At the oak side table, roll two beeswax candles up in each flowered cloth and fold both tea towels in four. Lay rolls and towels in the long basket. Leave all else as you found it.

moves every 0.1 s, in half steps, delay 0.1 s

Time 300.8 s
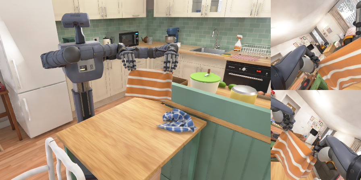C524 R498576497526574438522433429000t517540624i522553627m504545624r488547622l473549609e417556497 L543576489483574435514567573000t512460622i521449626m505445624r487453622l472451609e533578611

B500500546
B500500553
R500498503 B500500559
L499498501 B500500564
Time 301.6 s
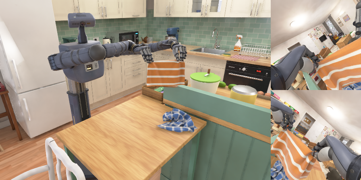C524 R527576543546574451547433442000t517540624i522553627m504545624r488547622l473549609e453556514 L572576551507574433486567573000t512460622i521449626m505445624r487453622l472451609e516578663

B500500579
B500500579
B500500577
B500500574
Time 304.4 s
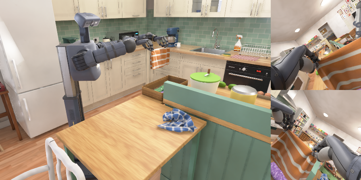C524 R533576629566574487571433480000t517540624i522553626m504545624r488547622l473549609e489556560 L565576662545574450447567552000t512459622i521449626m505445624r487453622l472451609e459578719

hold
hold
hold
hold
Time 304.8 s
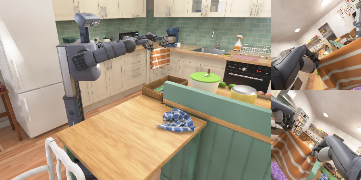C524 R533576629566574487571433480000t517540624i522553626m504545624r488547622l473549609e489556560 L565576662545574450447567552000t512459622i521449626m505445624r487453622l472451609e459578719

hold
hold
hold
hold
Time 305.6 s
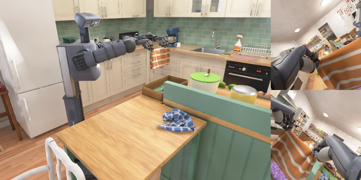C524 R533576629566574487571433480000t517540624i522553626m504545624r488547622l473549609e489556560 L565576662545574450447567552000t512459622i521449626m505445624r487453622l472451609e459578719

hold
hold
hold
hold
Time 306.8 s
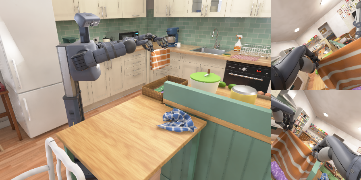C524 R533578629565575487572433480000t517540624i522553626m504545624r488547622l473549609e489558560 L565578662544575450446566552000t512459622i521449626m505445624r487453622l472451609e459579719

R505546506503502506500 L504548504505502506500
R504546504503502506500 L503548506505500506500
R501546504501500507500e503524506 L503546503505500506500
R501546504503500509500e501518504 L503546503507500507500
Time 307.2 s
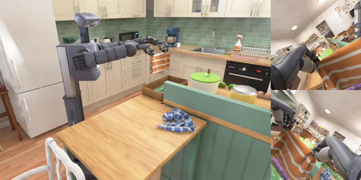C524 R534589631561578487575438477000t517540624i522553626m504545624r488547622l473549609e490564562 L566589663541578453445562555000t512459622i521449626m505445624r487453622l472451609e460582719

R501546504503502509500 L503546503507500507500
R501546504503502509500 L503546503505502506500e500506497
R501548504503500509500 L501546501505502506500
R500548503503500509500 L501546501507500507500
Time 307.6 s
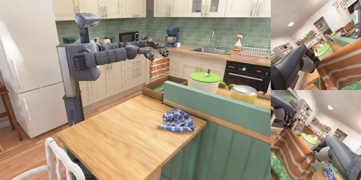C524 R535599632556582488578443476000t517540624i522553627m504545624r488547622l473549609e490569563 L567599664536582456442557558000t512459622i521449626m505445624r487453622l472451609e461584718

R500546503501500510500 L500548503507500507500
R500546503502500511500 L499546501507500507500
R498546504503500509500 L497546503507500507500
R497546503503500506500 L496546504505500506500
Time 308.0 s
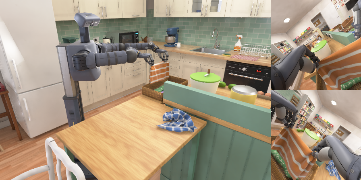C524 R535612633549587490583450474000t517540624i522553627m504545624r488547622l473549609e490577563 L567611664531587461439550561000t512459622i521449626m505445624r487453622l472451609e462587717

R494542505503498506500 L494542505506500503500
R494536505503500506500 L494536505504500502500
R494528503e497528503 L496526504503500503500e496502501
R494520503e499528501 L496520504e496498501
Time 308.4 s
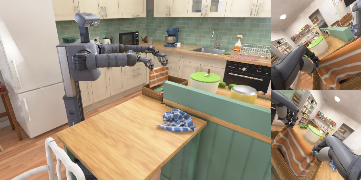C524 R533620634545589492585454473000t517540624i522553627m504545624r488547622l473549609e490583564 L565621666529589464438546563000t512459622i521449626m505445624r487453622l472451609e461589717

Re499514501
hold
hold
hold
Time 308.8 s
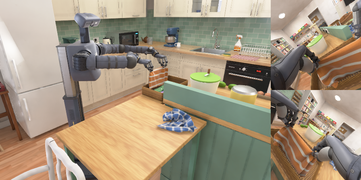C524 R533622634545589492585454473000t517540624i522553627m504545624r488547622l473549609e490585564 L565622666528589464437545563000t512459622i521449626m505445624r487453622l472451609e461589717

hold
L500500500
hold
hold
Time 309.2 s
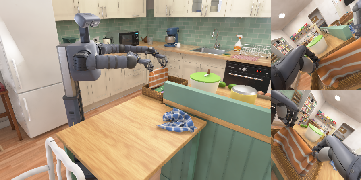C524 R533622634545589492585454474000t517540624i522553627m504545624r488547622l473549609e490585564 L565622666528589464437545563000t512459622i521449626m505445624r487453622l472451609e461589717

hold
hold
hold
hold
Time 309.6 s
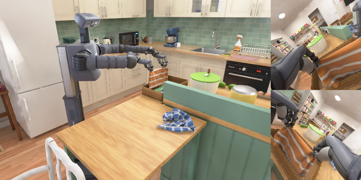C524 R533622634545589492585454473000t517540624i522553627m504545624r488547622l473549609e490585564 L565622666528589464437545563000t512459622i521449626m505445624r487453622l472451609e461589717

hold
hold
hold
R506504495 L504502493
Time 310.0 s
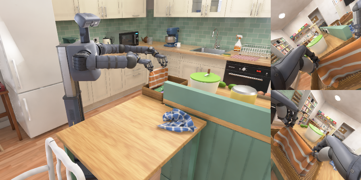C524 R533622634545589492585454473000t517540624i522553627m504545624r488547622l473549609e490585564 L565623666528589464437545563000t512459622i521449626m505445624r487453622l472451609e461589717

R513508488499498501500 L510506488
R519512479 L518512481
R522516477501500501500 L523516475500498500500
R523520475501500501500e504522475 L526520475
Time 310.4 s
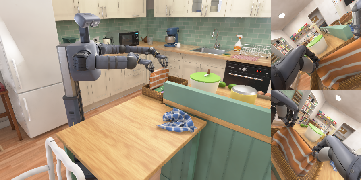C524 R536625631545589491585455474000t517540624i522553627m504545624r488547622l473549609e491586560 L568624663528589464437545563000t512459622i521449626m505445624r487453622l472451609e465591714

R523524478e501534475 L523524478
R520526481 L520526478500498500500
R519528479 L519526479500496500500
R519528479501500501500 L519528482501494499500
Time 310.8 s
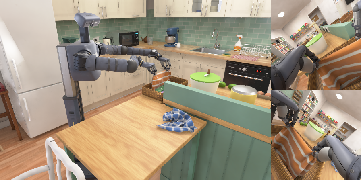C524 R541630626544589492586455474000t517540624i522553627m504545624r488547622l473549609e491592556 L573630658528589464436545562000t512459622i521449626m505445624r487453622l472451609e469594708

R518530481e498528483 L517530484
R517530484e495536483 L518530481501496501500
R519530482e496528484 L518528481501494501500
R519528482 L518528481
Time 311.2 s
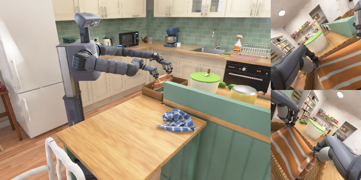C524 R545637622543590492586456474000t517540624i522553627m504545624r488547622l473549609e490598552 L577637654529589466434544560000t512459622i521449626m505445624r487453622l472451609e473597704

R518528481 L519528482500496500500
R519528479 L519528479500494500500
R519528479 L519528479
R519528482e495522491 L520528481501496501500
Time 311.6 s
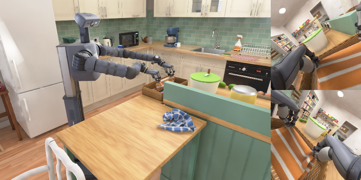C524 R549642618543590492586456474000t517540624i522553627m504545624r488547622l473549609e490600550 L581642650530590467432544558000t511459622i521449626m505445624r487453622l472451609e475599699

R520526481500502500500e490530490 L520526481500496500500
R520528478 L519526479500496500500
R519526479500502500500 L518526481500496500500
R519524482500504500500 L519524482501496499500
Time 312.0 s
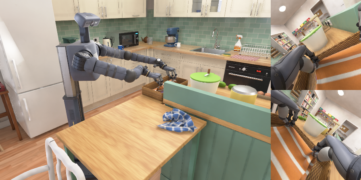C524 R554650613543590492586456473000t517540624i522553627m504545624r488547622l473549609e488606547 L586649645531590468430544556000t511459622i521449626m505445624r487453622l472451609e480603690

R516522485 L516522485501496499500
R512516489 L513516488500496500500
R507512490 L509512492
R503506494500502500500 L503506494
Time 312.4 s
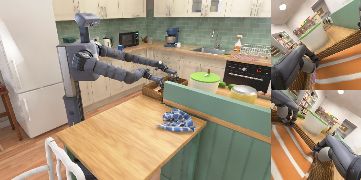C524 R557654610543590491585457472000t517540624i522553627m504545624r488547622l473549609e487608546 L589654642532590469428544554000t511459622i521449626m505445624r487453622l472451609e482605684

hold
hold
hold
hold
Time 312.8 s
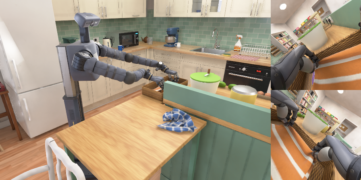C524 R557654610543590491585457471000t517540624i522553627m504545624r488547622l473549609e487608547 L589654642532590469428544554000t511459622i521449626m505445624r487453622l472451609e482605684

R506506495500502497500 L506506495499500499500
R510514490499504496500 L512514489499500496500
R512518489499504496500 L513520488499500496500
R512518489499504496500 L512518489497500497500
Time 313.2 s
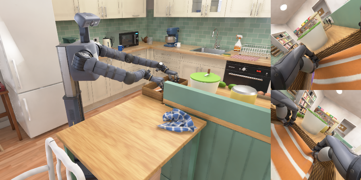C524 R559656608544589489584455469000t517540624i522553627m504545624r488547622l473549609e487609547 L591656640533589469429546554000t511459622i521449626m505445624r487453622l472451609e484607678

L506512492
hold
R500500500 L499498501
R500500500
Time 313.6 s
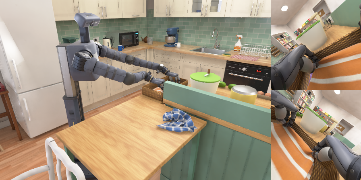C524 R560658607545588488583453469000t517540624i522553627m504545624r488547622l473549609e486610548 L592658639534588468429547553000t511459622i521449626m505445624r487453622l472451609e484608675

hold
hold
Rt501523490i497482493m501497498r499502500l499502500 Lt506482492i498515493m500503499r500498500l500498500
Rt499508496i499497498m500508500r499508500l498508501 Lt505495498i499502498m500497500r500492500l499492501
Rt498492500i499509499m500514501r499520502l499518501 L500500500t504509502i499488500m499491502r500481502l499486501
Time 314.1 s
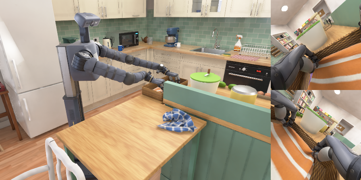C524 R560658607545588488583453469000t518540624i524553626m504546624r487548622l472550609e486610548 L592658639534588468429547553000t512459622i522449626m505445624r487452622l472450609e484608675

Rt498487500i497513499m500518501r500515501l500514500 Lt503514503i499485500m499490502r500487500l500485500
Rt499485501i498514499m500517501r501508499 Lt503516502i499485499m500492501r501492499
Rt499492500i499509499m500509500r501504499l501505499 Lt500508501i500493500r501495499l501494499
Rt500498500i500502499m500503500 Lt500502500m500499500r500496500l501496499
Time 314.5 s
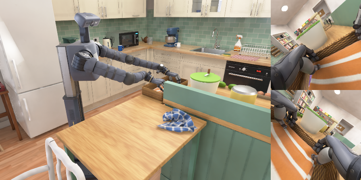C524 R560658607545588488583453469023t515528624i521566626m504566625r488564622l472565610e486610548 L592658639534588468429547553024t515473624i521433625m504434625r488437622l472434610e484608675

Ri500499500 Li500501500
Rm500499500 Li500501500l500499500
hold
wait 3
R500490500 L500490500
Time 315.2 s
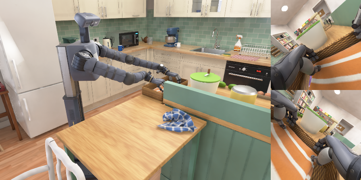C524 R560658607545588488583453469024t515527624i521566626m504566625r488567622l472569609e486610548 L592658639534588468429547553025t515473624i521434625m504434625r487433622l472431609e484608675

R500480500501500504500 L500478500503500503500
R500468500503500509500 L500466500505500506500
R499458501504500510500 L497460500505502509500e508460520
R497456500505502511500 L497458503507502510500
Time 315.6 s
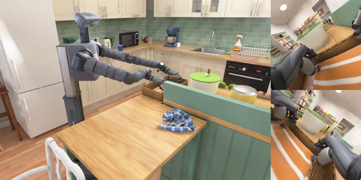C524 R560654607543590489584456468024t515527624i521566626m504566625r488567622l472569609e487608547 L592654639532590470428544554025t515473624i521434625m504434625r487433622l472431609e485605678

R494458500505502514500e512472492 L496456504508500512500
R491458503505502514500 L491458505510500513500
R487458507505502514500 L490460507511502514500
R483460508507502516500 L487460510511502514500
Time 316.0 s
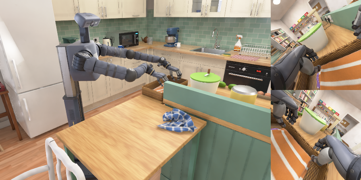C524 R558644608532594493588468465024t515527624i521566626m504566625r488567622l472569609e490602545 L590644640523594476425533558025t515473624i521434625m504434625r487433622l472431609e487593682

R480464508505502517500 L486462511510502513500
R481468507505502517500 L483466511510504513500
R483472508505502514500 L484470509510502513500
R487480507504502510500 L488478508507502510500
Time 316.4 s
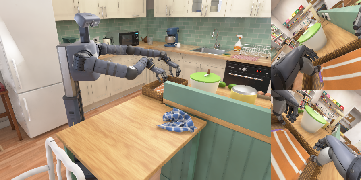C524 R554636610520598497591480462024t515527624i521566626m504566625r488567622l472569609e491598546 L587636643512598483423520561025t515473624i521434625m504434625r487433622l472431609e487585684

R490486504504500507500 L491486505505502506500
R494492503501500504500 L496492504
L499498501501500501500
R500500500500500500500
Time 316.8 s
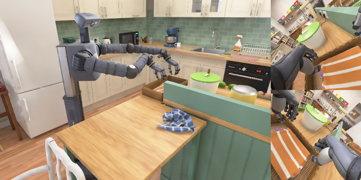C524 R552634611515599499591485462024t515527624i521566626m504566625r488567622l472569609e491598546 L585634645508599487423515562025t515473624i521434625m504434625r487433622l472431609e487583684

hold
Lt500496500i500504500m500504500r500505500l500504500
R496496496 L494506503501496501500i500505500m500505500r500506500l500505500
R493492493 L489514505501492504500t500496500i500505500m500505500l500505500
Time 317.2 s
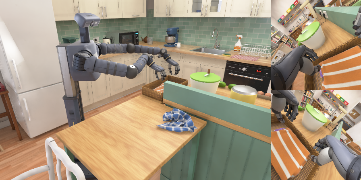C524 R552634611515599499591485462024t515527624i521566626m504566625r488567622l472569609e491598546 L585634645508599487423515562023t515472624i521434625m504434625r487434622l472432609e487583684

R490486493 L481524509504486507500t500501500i500501500m500501500
R488482490500498500500 L476532512504484507500t500493498i500504499m500502499e488490528
R486480488 L476536515504484507500t500498500i500501500m500501500e489486524
R486480488501498501500 L477536513504486507500t500493498i500504499m500502499e488494519
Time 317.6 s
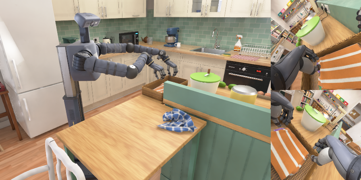C524 R549630609516599499591485462024t515527624i521566626m504566625r488567622l472569609e491597543 L580640647504599490416509554012t515467623i521440625m504439625r487439622l472437609e484581690

R488480490 L478538512504488507500t501487496i500508498m500505499
R488482490e503488486 L480538514504488507500t500499500i500501500m500501500
R488482490500498500500 L483536514504490504500t501496499i500502499m500502499
R489484491 L486530511503494503500t499508503i500495501m500497501
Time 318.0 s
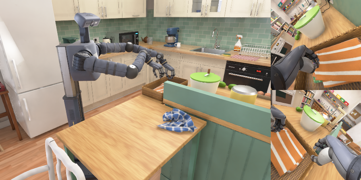C524 R546626607515599500592486463024t515527624i521566626m504566625r488567622l472569609e492595539 L576648650500600494411503546002t516460622i521444624m504442625r487439622l472437609e483581693

R490488493 L488524508501496504500i500496501
R495492494 L493518507500496503500
R497496497 L496510504
hold
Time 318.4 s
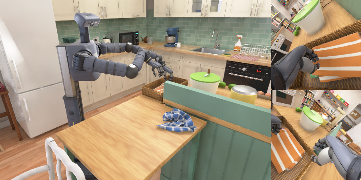C524 R545624605515599500592486464024t515527624i521566626m504566625r488567622l472569609e492594538 L574653652498600495410501543011t515465624i521440625m504440625r487439622l472437609e482583694

hold
hold
L501510499
L501522499501500499500
